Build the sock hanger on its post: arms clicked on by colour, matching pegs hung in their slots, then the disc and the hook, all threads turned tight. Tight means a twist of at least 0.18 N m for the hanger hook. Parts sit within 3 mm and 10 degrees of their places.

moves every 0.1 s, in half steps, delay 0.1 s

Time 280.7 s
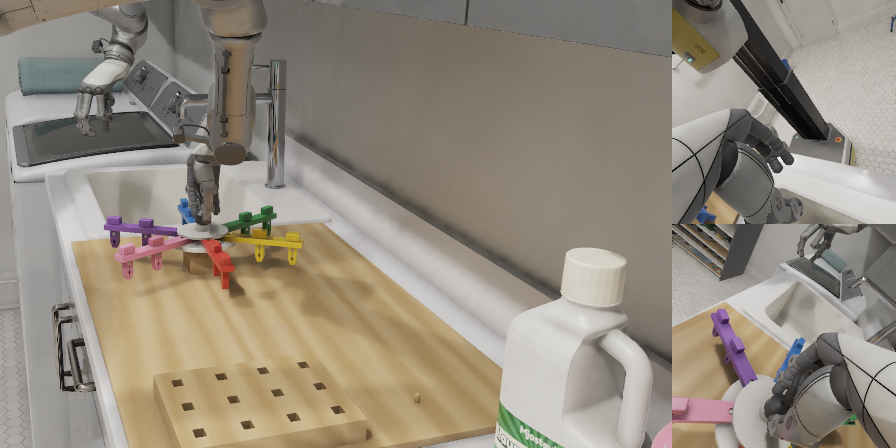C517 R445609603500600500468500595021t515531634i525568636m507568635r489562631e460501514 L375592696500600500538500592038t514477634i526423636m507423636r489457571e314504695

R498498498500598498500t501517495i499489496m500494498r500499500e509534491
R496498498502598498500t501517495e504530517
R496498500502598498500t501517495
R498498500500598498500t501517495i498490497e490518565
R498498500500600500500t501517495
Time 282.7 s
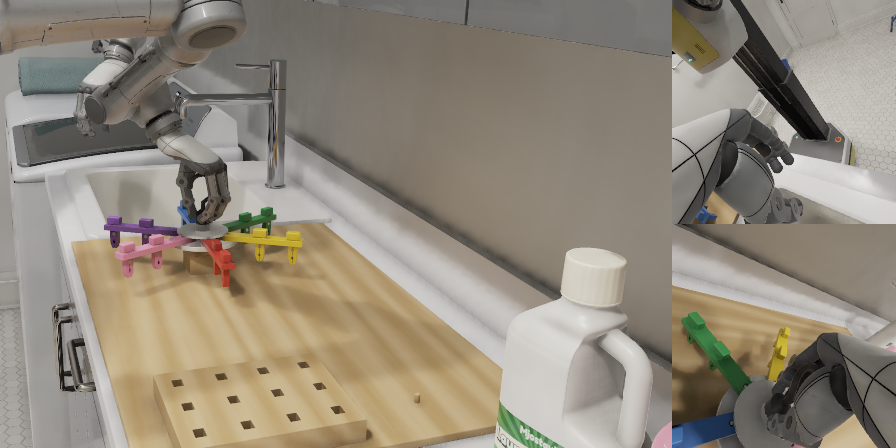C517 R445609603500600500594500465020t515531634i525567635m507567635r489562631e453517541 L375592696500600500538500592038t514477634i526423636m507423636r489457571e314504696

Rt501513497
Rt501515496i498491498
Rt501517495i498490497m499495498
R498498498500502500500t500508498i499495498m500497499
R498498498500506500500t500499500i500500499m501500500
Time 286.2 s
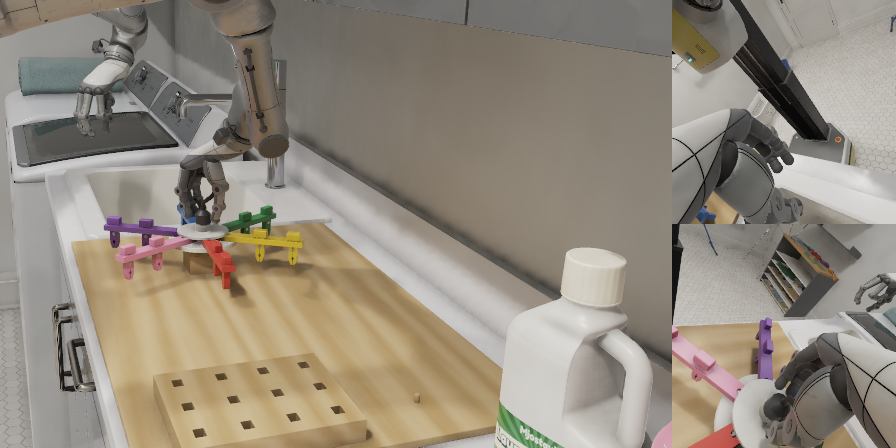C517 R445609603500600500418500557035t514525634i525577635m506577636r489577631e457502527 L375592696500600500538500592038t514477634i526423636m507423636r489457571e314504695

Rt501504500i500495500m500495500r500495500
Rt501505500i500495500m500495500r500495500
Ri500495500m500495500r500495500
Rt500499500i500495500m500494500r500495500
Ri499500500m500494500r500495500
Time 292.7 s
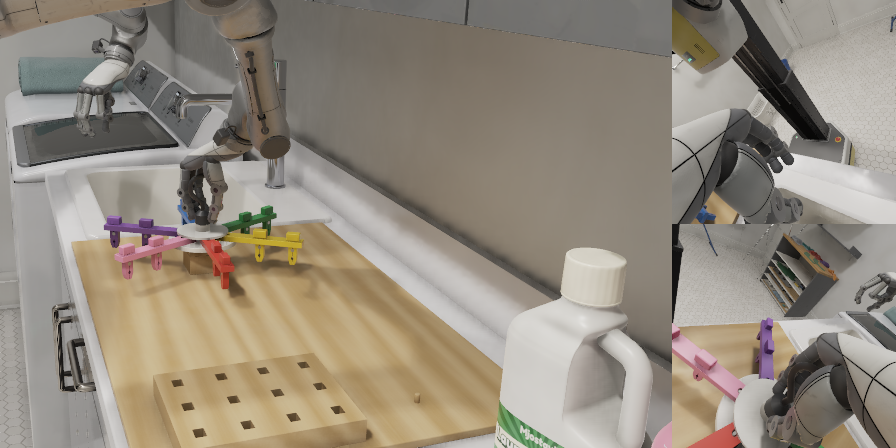C517 R445609603500600500418500557023t515530635i525569636m507569636r489568632e457503526 L375592696500600500538500592038t514477634i526423636m507423636r489457571e314504696

R500498496500506498500t501511497i499495498m500498498r500496500
R500498496500540498500t502518495i499493497m500497498
R498498498502576500500t502518495i499490497m500495498
R499498496502594500500t501517495
R499496496502598500500t501516496m499494498
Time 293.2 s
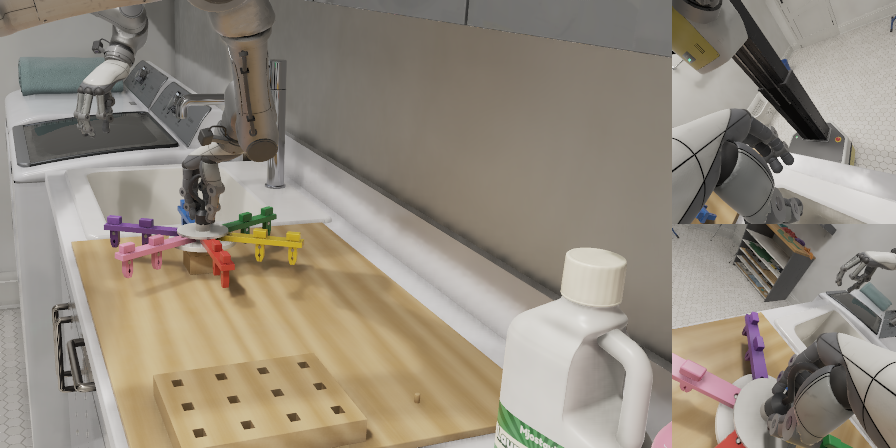C517 R445609603500600500437500578020t515532634i525567635m507568635r489563632e459502520 L375592696500600500538500592038t514477634i526423636m507423636r489457571e315504696

R498498498502600500500t501516496
R498498498500598500500t501516495
R498498498500598500500t501516495i498491497m500494498
R498498500500598498500t501516495e504530517
R498498500500598498500t501516495e497522544
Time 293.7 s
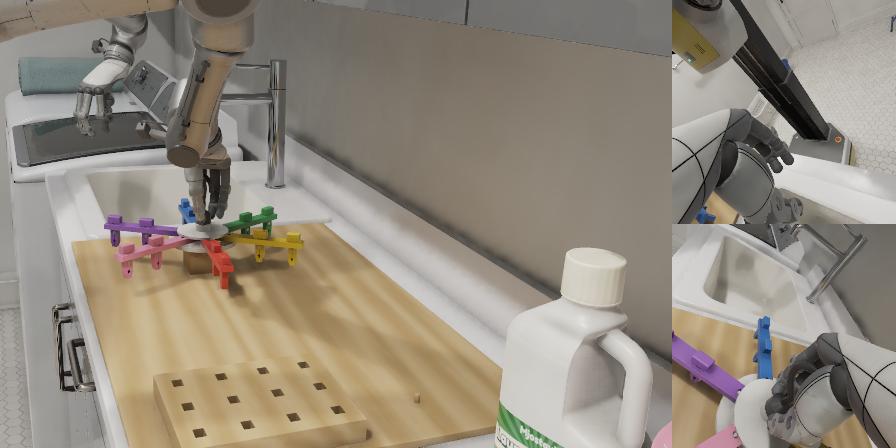C517 R445609603499600500523500597020t515532634i525567635m506568635r489563632e462506511 L375592696500600500538500592038t514477634i526423636m507423636r489457571e315504696

R498498500500598498500t501516495e490516565
R498498500500598498500t501516495e484514577
R498498500500598498500t501516495e477514586
R498498500500600498500t501516495
R498498500500600498500t501516495e472520581
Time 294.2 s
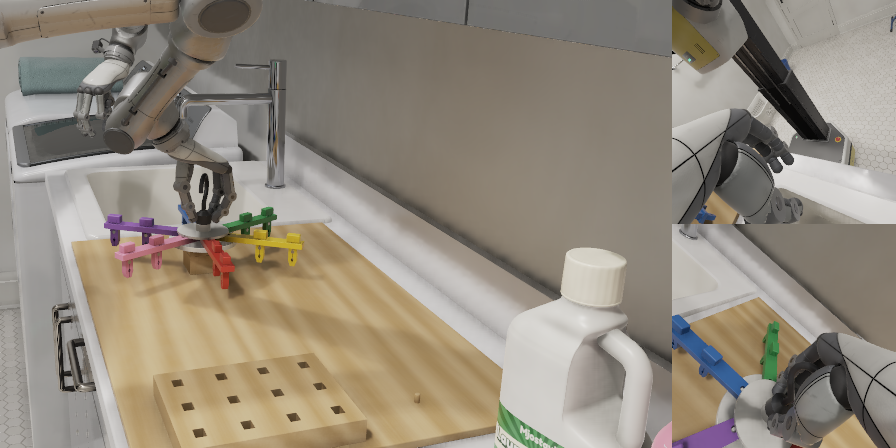C517 R445609603499600501590500543020t515532634i525567635m506568635r489563632e459510526 L375592696500600500538500592038t514477634i526423636m507423636r489457571e315504696

R498498498498598500500t501516496
R498498498498592500500t501516496e472524565
R498498500498558498500t501516495
R498498500498522498500t501517495
R498498498500504500500t501516495
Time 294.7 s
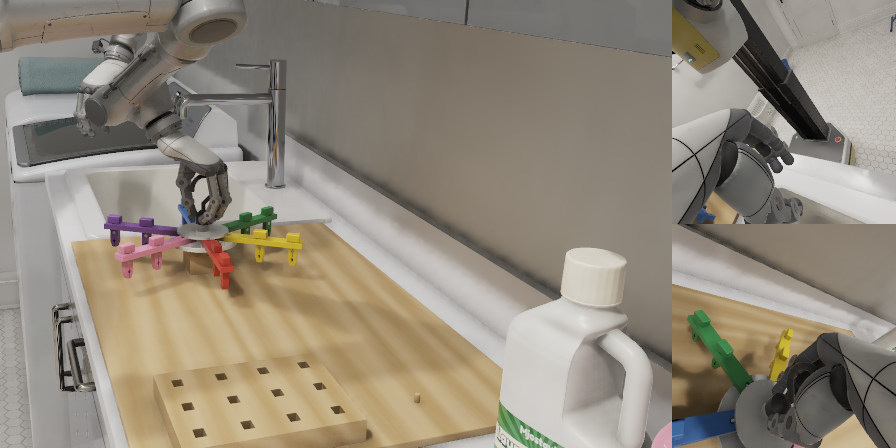C517 R445609603500600500594500466020t515532634i525567635m506568635r489563632e453516541 L375592697500600500538500592038t514477634i526423636m507423636r489457571e315504695

Rt500511497i499494498m500496498
Rt500511497
Rt500511497
Rt500509498i499495499m500497499
R498498498500504500500t500503500i500498500m500499500
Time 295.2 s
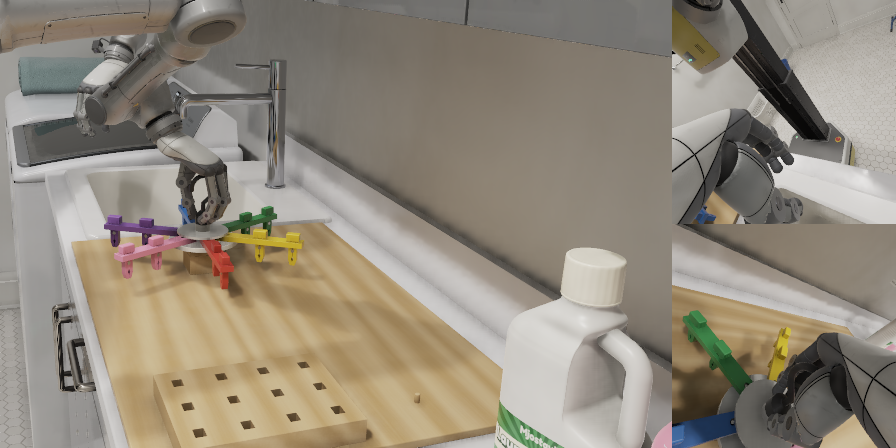C517 R445610603500600500593500464020t515531634i525567635m506568635r489563632e453516542 L375592696500600500538500592038t514477634i526423636m507423636r489457571e314504695

R498498498500506500500t500499500i500501500m500501500
R500498498500506500500r500501500
R500498498500502500500t500499500m500501500r500502500
R499498496500494500500i500501500m500501500r500502500
R499498496500482500500t500497500i500503500m500503500r500504500
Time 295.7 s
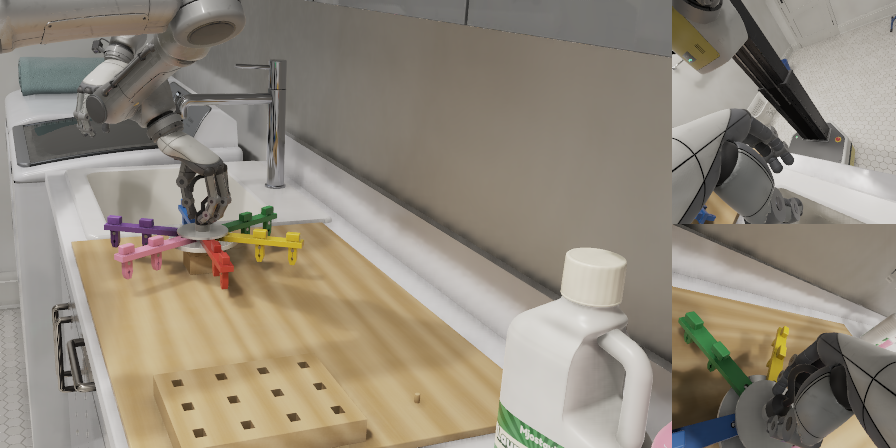C517 R445609603500600500592500461024t515529634i525568635m506570635r489564632e453516542 L375592696500600500538500592038t514477634i526423636m507423636r489457571e314504696

R499498496502448500500t499494500i500508500m500507500r500508500
R499498496502410500500t499492500i500511500m500509500r500514500e523476446
R499498494500392500500t499492500i500510500m500509500r500515500
R499498496500388500500t499496500e528478421
R499498496502386500500
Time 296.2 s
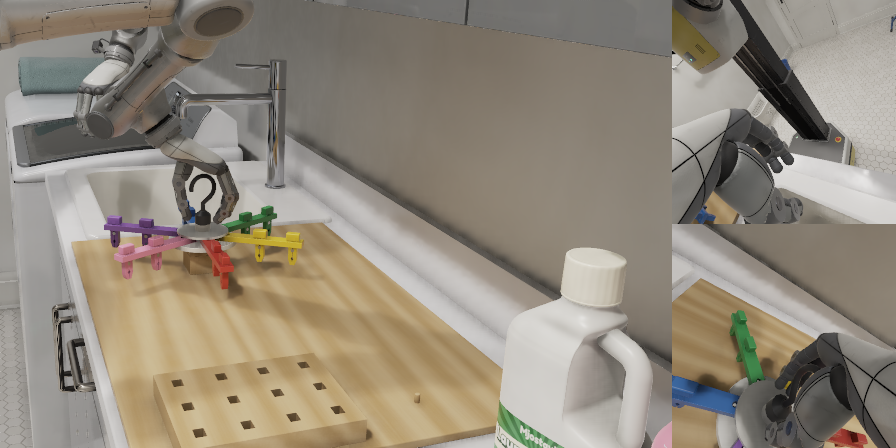C517 R445609603500600500598500517042t514521634i525580635m506579635r489578632e457512532 L375592696500600500538500592038t514477634i526423636m507423636r489457571e314504695

R499498496502386500500e523486410
R497500496502386500500
R499498496502388502500e510482437
R499498496502388502500
R500496496502388502500
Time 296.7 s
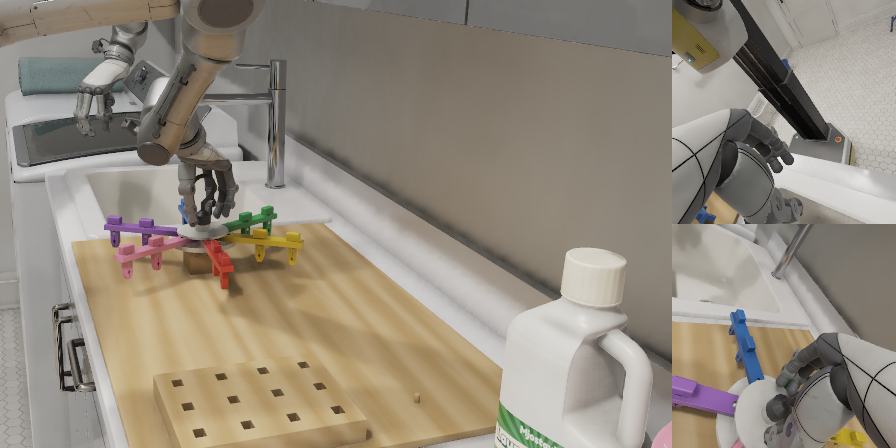C517 R445610603501600499535500594046t513520634i525582635m506582635r489583632e462507512 L375592696500600500538500592038t514477634i526423636m507423636r489457571e314504695

R500496496502388502500
R500496498500388502500
R500496498500388502500e480496576
R500496496500394502500
R501498494498434500500
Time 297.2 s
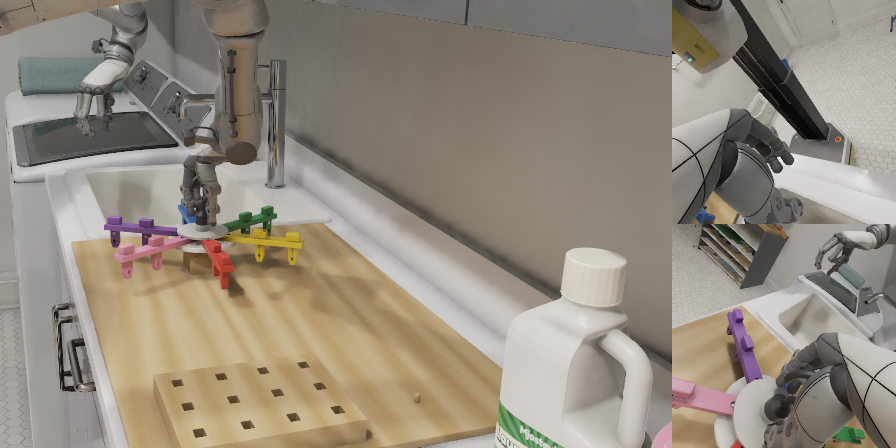C517 R445609603501600501438500579046t513520634i525582635m506582635r489583632e458501521 L375592696500600500538500592038t514477634i526423636m507423636r489457571e314504696

R499498494498476500500
hold
R499498496
Rt501504500i500498500m500498500r500498500
R500498498t501508500i500495500m500495500r500495500
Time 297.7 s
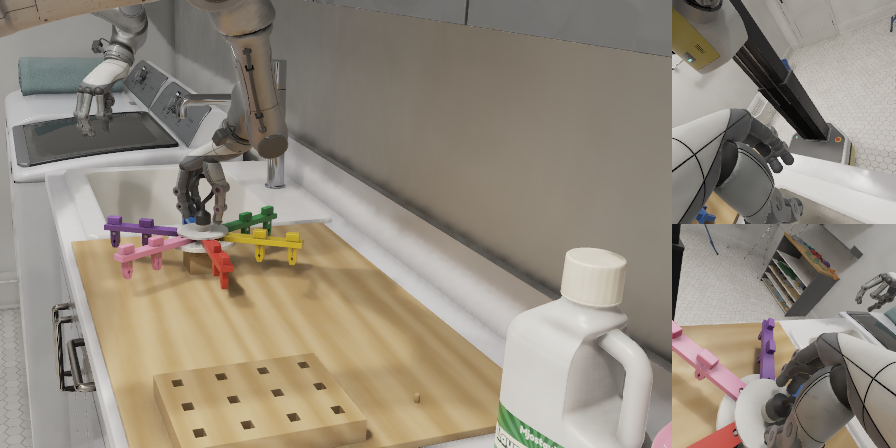C517 R445609603501600500418500557046t513520634i525582635m506582635r489583632e457502527 L375592696500600500538500592038t514477634i526423636m507423636r489457571e314504695

Ri500495500m500495500r500495500
R499498496t501505500i500495500m500495500r500495500
Rt501504500i500495500m500495500r500495500
Rt501504500i500495500m500495500r500494500
Rt501504500i500495500m500495500r500494500
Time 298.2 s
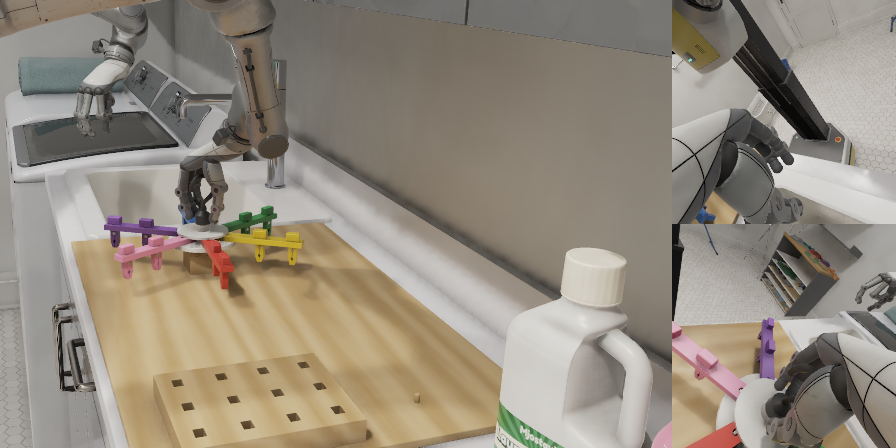C517 R445609603500600500418500557030t515528634i525575635m506575635r489576632e457502527 L375592696500600500538500592038t514477634i526423636m507423636r489457571e314504695

Rt501504500i500495500m500495500r500494500
Rt501504500i500495500m500495500r500494500
Rt500501500i500499500m500499500r500494500
Rt501507498i499497499m500498499
Rt501514496i499494498m500497498
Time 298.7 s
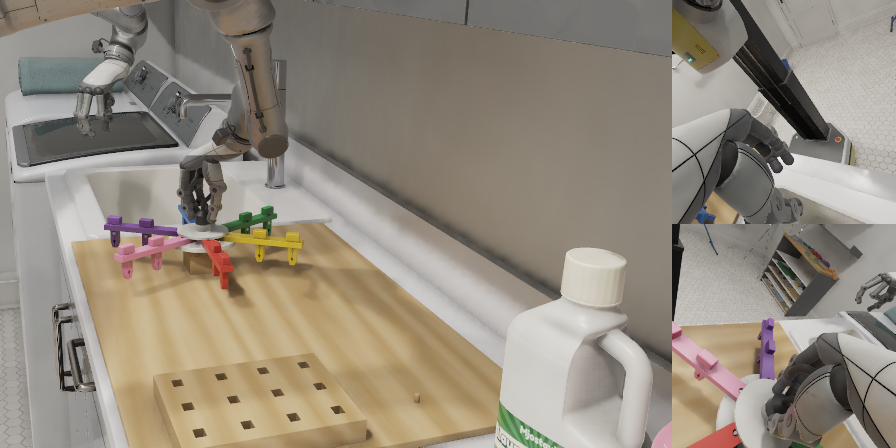C517 R445609603500600500418500557022t515531635i525569636m506570636r489566632e457502527 L375592696500600500538500592038t514477634i526423636m507423636r489457571e314504695

R498498498502506500500t502518494i499491497m500495498
R498498498502540500500t501517495
R498498498500576500500t501517495i498490497m500494498
R497498496500594500500t501516495i498490497
R499498496502598500500t501516495
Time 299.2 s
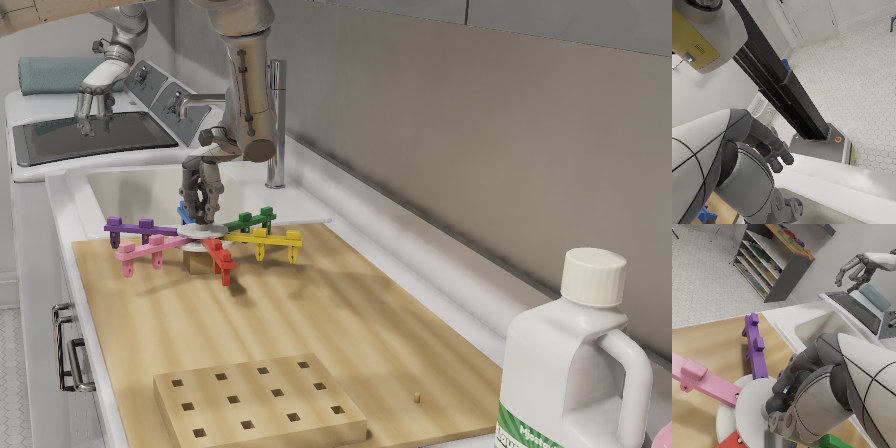C517 R445609603500600500437500578019t516534634i525569635m506570635r489564632e458501521 L375592696500600500538500592038t514477634i526423636m507423636r489457571e314504695

R498498498502598500500t501516495
R498498498500598500500t501516495
R498498498500600500500t501516495m500494498e509532493
R498498500500598498500t501516495
R498498500500598498500t501516495e496526546
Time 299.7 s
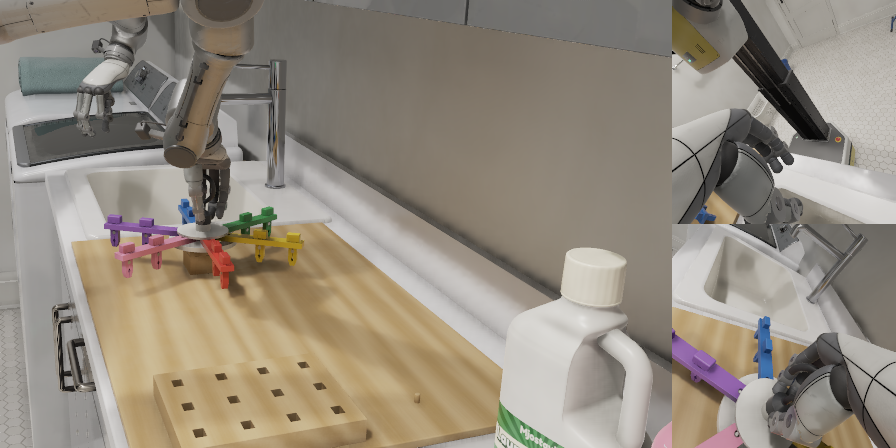C517 R445609603499600500523501597019t516534634i525569635m506570635r489564632e462506510 L375592696500600500538500592038t514477634i526423636m507423636r489457571e314504696

R498498498500598498500t501516495e490518563
R498498500500598498500t501516495
R498498500500598498500t501516495e479516584
R498498498500598500500t501516495
R500498498498598500500t501516495e472516581
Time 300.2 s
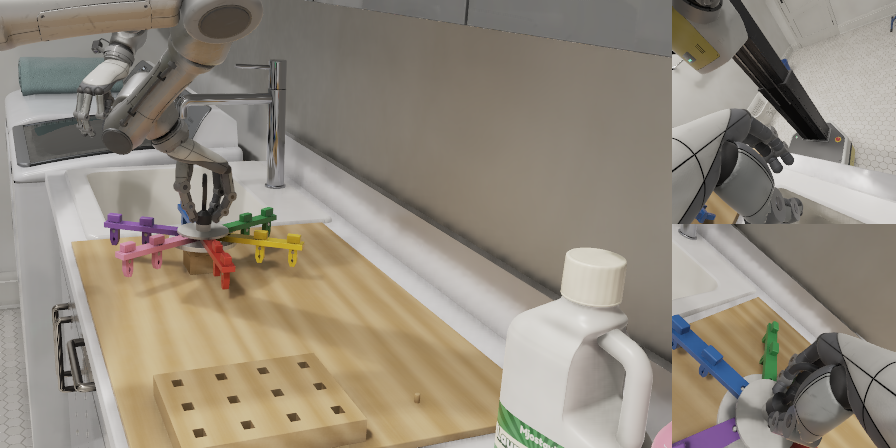C517 R445609603499600501591500542019t516534634i525569635m506570635r489564632e460512525 L375592696500600500538500592038t514477634i526423636m507423636r489457571e314504696

R498498498498598500500t501516495
R498498498498592498500t501516495
R498498498498558498500t501516495
Rt501516495
R498498498500504500500t501516495
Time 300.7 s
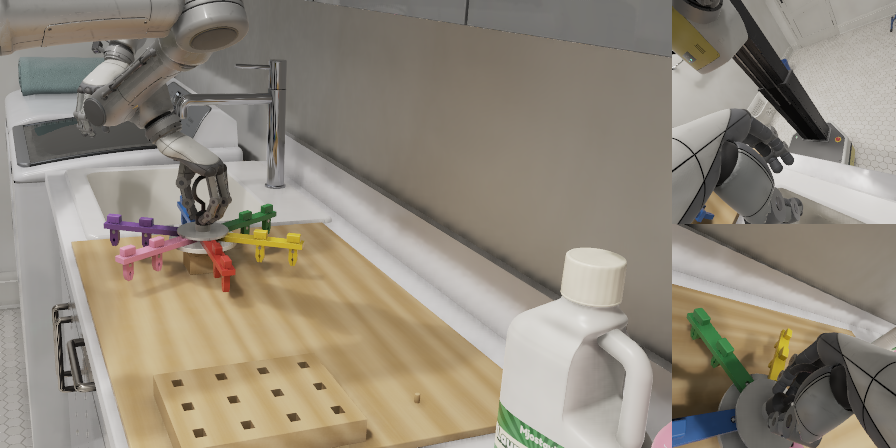C517 R445609603500600500594500466019t516533634i525568635m506569635r489564632e454518540 L375592697500600500538500592038t514477634i526423636m507423636r489457571e314504695

Rt500516495
Rt500516495
Rt500512497i499493498m500496499
R500498498500504500500t500504499i500498499m500498499
R500498498500506500500t500499500i500501500m500501500
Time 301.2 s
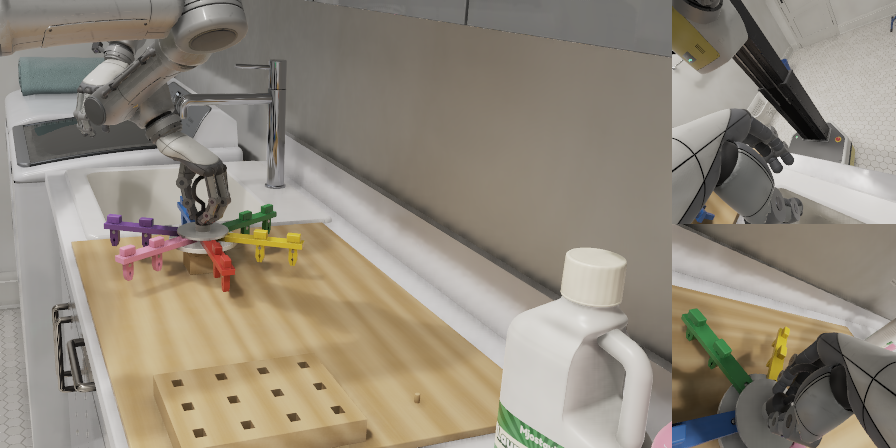C517 R445610603500600500593500464019t516533634i525568635m506569635r489564632e454518541 L375592696500600500538500592038t514477634i526423636m507423636r489457571e314504695

Rr500501500
Ri500501500m500501500r500502500
R499498496500496500500t500500499i500501500m500501500r500502500e498494504
R499498496500484500500t500498500i500503500m500503500r500504500
R500498498500446500500t499493500i500507500m500506500r500508500
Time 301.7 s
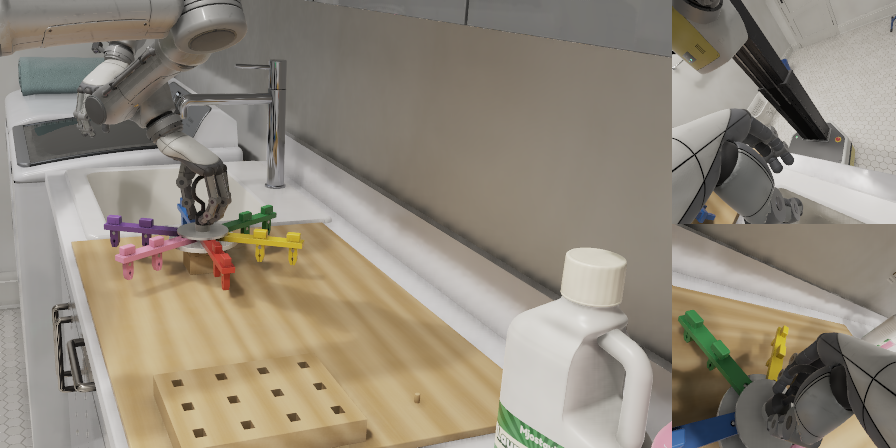C517 R445610603500600500593500463024t515531634i525570635m506571636r489566632e453518541 L375592696500600500538500592038t514477634i526423636m507423636r489457571e314504695

R499498496500410500500t498489500i500509500m500509500r500514500e523478448
R499498494502392500500i499509500m500508500r500512500
R499498494502388500500r500509500e529478417
R497500494502386500500
R497498496502388500500e524484408
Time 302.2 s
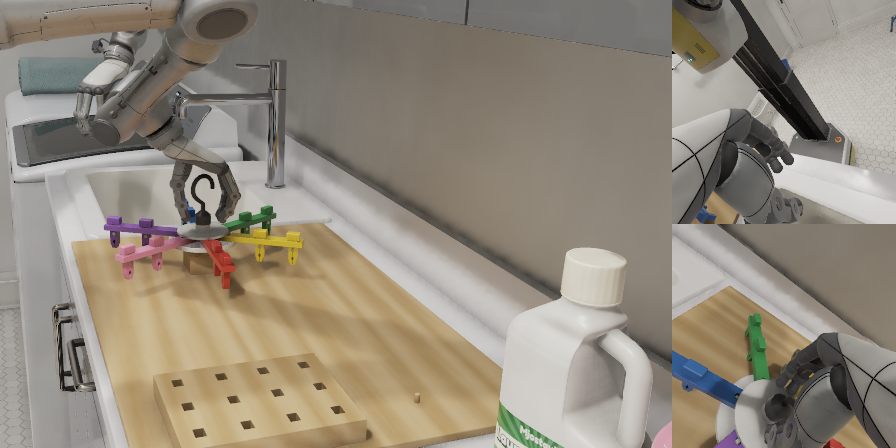C517 R445610603500600500593500537046t514520634i525582635m506581636r489581632e459512527 L375592696500600500538500592038t514477634i526423636m507423636r489457571e315504696

R499498496502388502500
R499498496502388502500e507480440
R499498496502388502500
R500496496502386500500
R500498496502386502500
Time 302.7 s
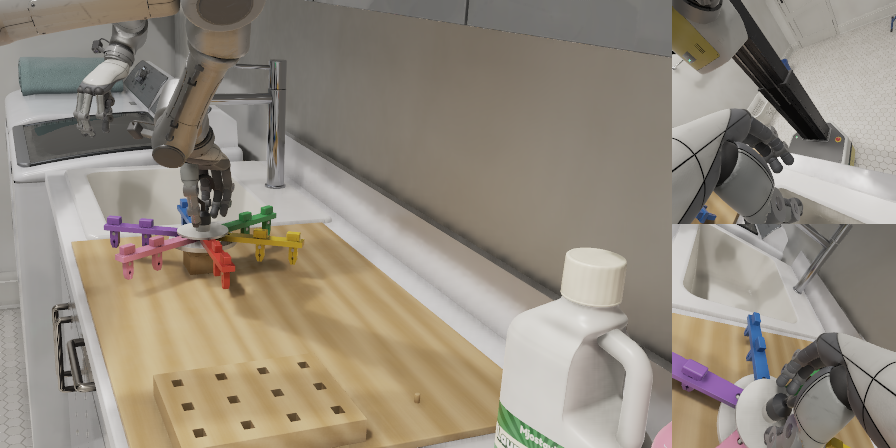C517 R445610603501600500516500599047t513519634i524582635m506582636r489583632e462506511 L375592696500600500538500592038t514477634i526423636m507423636r489457571e314504696

R500498496500388502500
R500496498500388502500
R500496496500396502500e480510580
R499498496500434502500
R501498494498476500500
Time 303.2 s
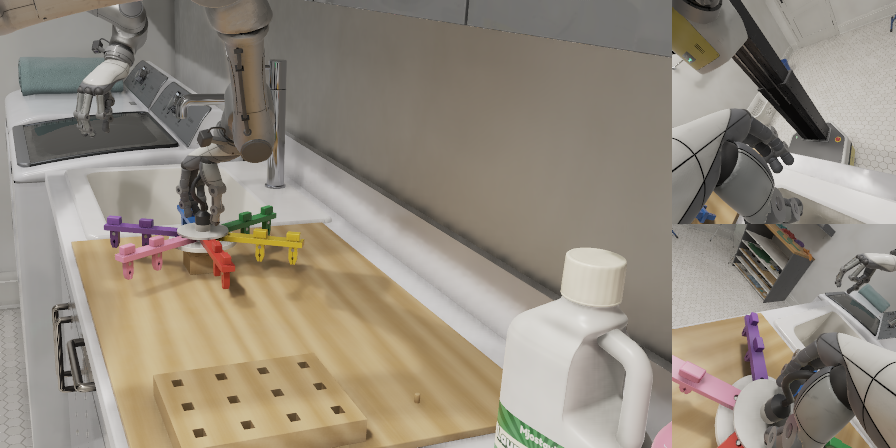C517 R445609603500600501425500566047t513519634i524582635m506582636r489583632e457501525 L375592697500600500538500592038t514477634i526423636m507423636r489457571e314504696

hold
R499496496500500500500
Rt500502500i500499500m500498500r500498500
Rt501505500i500495500m500495500r500495500e504514499
Rt501505500m500495500r500495500
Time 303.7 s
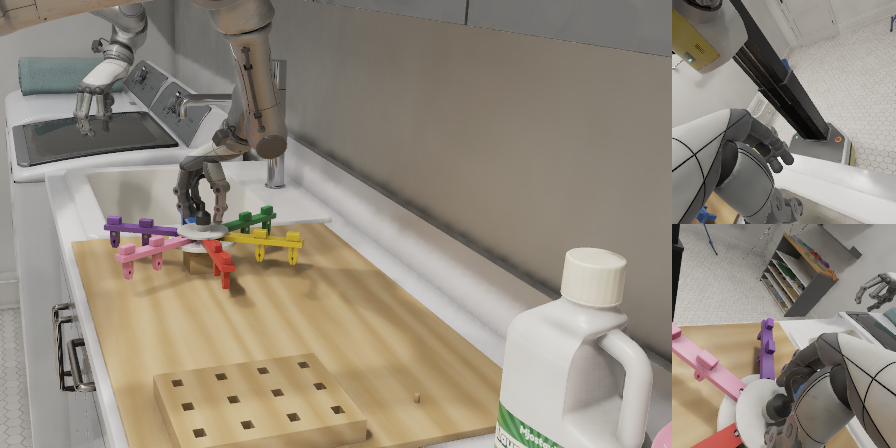C517 R445609603500600500418500557046t513519634i524582635m506581636r489583632e457502527 L375592696500600500538500592038t514477634i526423636m507423636r489457571e314504695

Rt501504500i500495500m500495500r500494500
Rt501504500i500495500m500495500r500494500e504514497
Ri500495500m500495500r500494500
Rt501503500i500495500m500494500r500494500
Rt501503500i500495500m500494500r500494500
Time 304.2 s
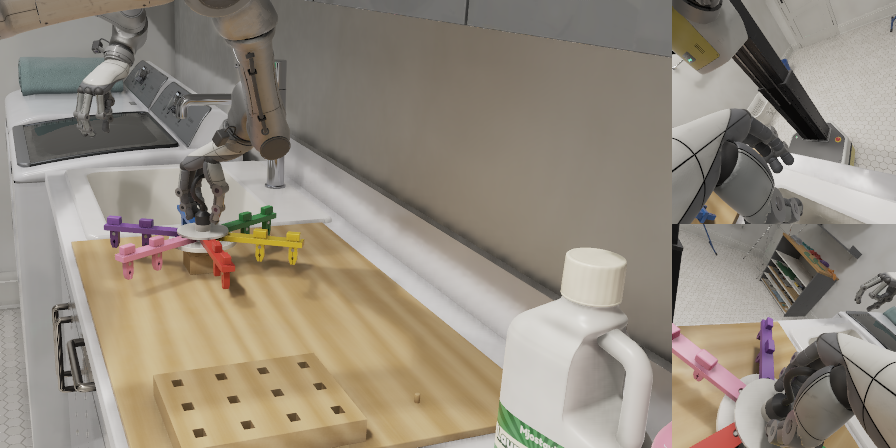C517 R445609603500600500418500557031t515526634i524574635m506573636r489573632e458504525 L375592696500600500538500592038t514477634i526423636m507423636r489457571e314504695

Rt501503500i500495500m500494500r500494500
Rt501504500i500495500m500499499r500494500
Ri500495500m500500499r500494500
Ri500498499m500497499
R499500496500506500500t500508498i500496498m500495499
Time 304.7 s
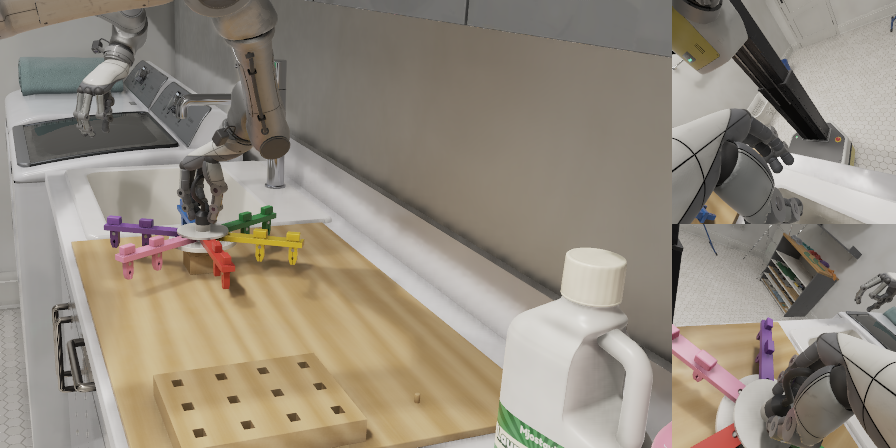C517 R445609603500600500418500557023t515530634i525568636m506569635r489563632e458504525 L375592696500600500538500592038t514477634i526423636m507423636r489457571e314504695

R499500496500538500500t501509498i499495498m500495499
R499498496500572500500t501510497i499494498
R499498496502590500500t501511497i499493498m500495498
R499498494502590500500t501513497
R499498494500558500500t501514496i499492497m500494498
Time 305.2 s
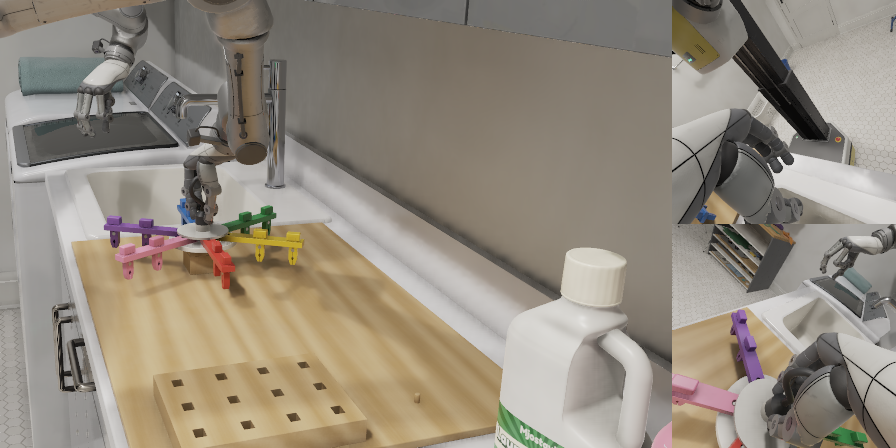C517 R445610603500600500450500586020t515531634i525567635m506567635r489561632e460502517 L375592696500600500538500592038t514477634i526423636m507423636r489457571e314504695

R499498496500522500500t501515496i499491497
Rt501514496
Rt501514496
Rt501515496
Rt501515496
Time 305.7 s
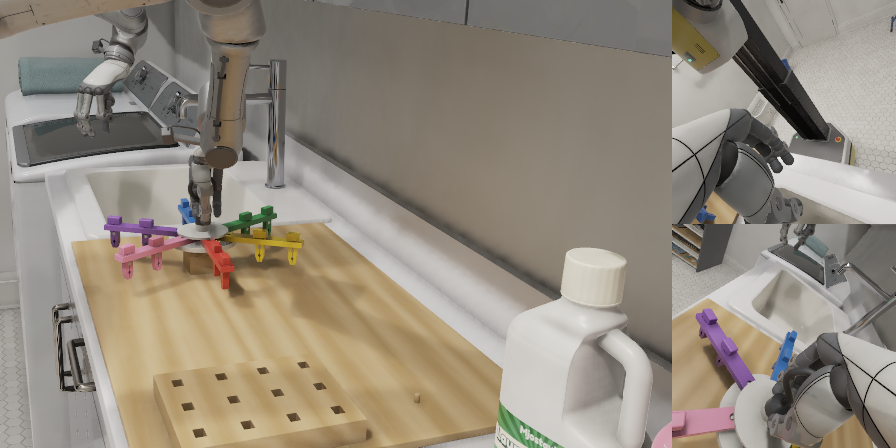C517 R445610603500600500473500596020t515531634i525567635m507567635r489561632e460502513 L375592697500600500538500592038t514477634i526423636m507423636r489457571e314504696

R497498494t501514496
R497498494t501514496
Rt501514496
Rt501514496
Rt501515496
Rt501515496
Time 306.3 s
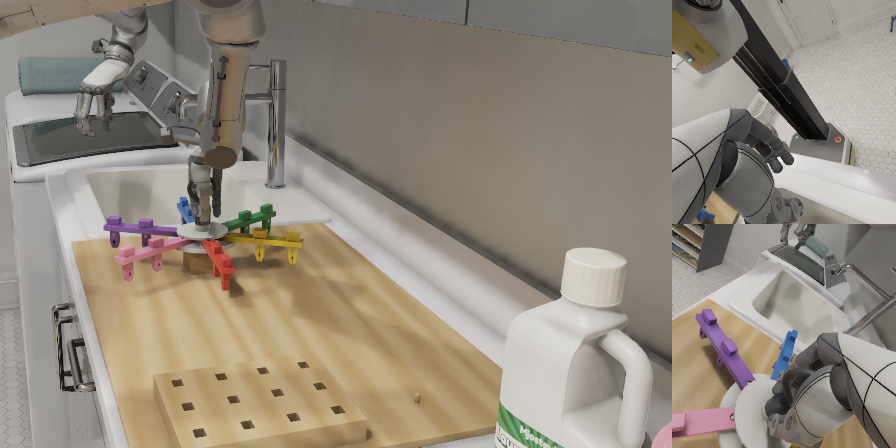C517 R445609603500600500473500596020t515532634i525567635m507567636r489561632e461502513 L375592696500600500538500592038t514477634i526423636m507423636r489457571e314504695

R499498494500502500500t500508498i499495499m500497499
R499498494500506500500t500501500i500499500m500499500
R499498496500508500500t500499500i500500499m500501500r500501500
Rt500499500i500500499
R499498496500498500500t500499500i500501500r500502500
R499498496500492500500i500501500m500501500r500502500
